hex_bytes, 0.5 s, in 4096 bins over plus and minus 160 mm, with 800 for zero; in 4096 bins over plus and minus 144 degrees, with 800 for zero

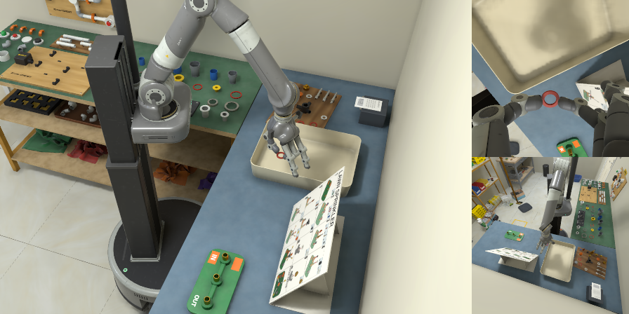R 163 1234 1238, 3 100 -2, 67 -4 -74, 26, tips 0 -26 158, 30 100 173, 0 23 160, -30 100 174. Base. Camera 1413, 0 71 70, 100 0 0

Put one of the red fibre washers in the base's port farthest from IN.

175A918478068057EFEE3800800800800800800800800800800800800800800800
